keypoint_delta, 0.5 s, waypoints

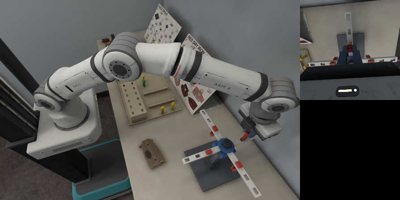R 329 523 262, 18 98 6, 33 0 -95, 13. Base. Camera 811, -3 78 62, 100 4 0

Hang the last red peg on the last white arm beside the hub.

R500547500504500487496500512 B500500500
